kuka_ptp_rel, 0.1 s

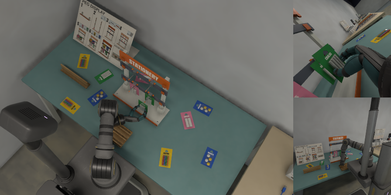R joints -33 70 7 109 72 -96 87, 473 89 870, 100 -1 0, -1 -100 0, 35, tips 13 15 104, 20 62 105, 6 62 105. Torso joints 587. Base. Camera -96 -290 2453, 37 23 -90, 59 -80 4

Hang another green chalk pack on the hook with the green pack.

PTP_REL {A1 0.08, A2 0.81, A3 -0.55, A4 -1.57, A5 -0.44, A6 0.14, A7 -0.45}
GRIP(20.0)
